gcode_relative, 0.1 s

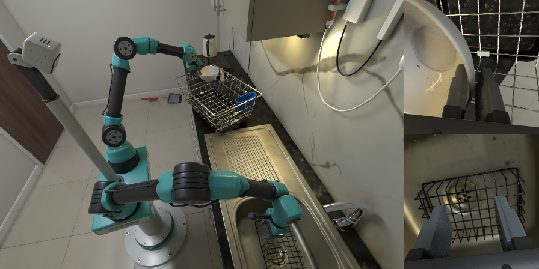R 647 -481 862, -20 4 -98, 20 98 -1, 51. L 624 513 1100, 33 0 -95, -95 1 -33, 13. Camera 365 -696 1737, 13 70 -70, 96 -27 -8

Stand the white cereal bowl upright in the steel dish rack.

T1 G91 G1 X-0.4 Y-0.3 Z-21.3
T2 G91 G1 X-0.2 Y0.6 Z-23.9 A0.0 B0.0 C0.0 S0.3
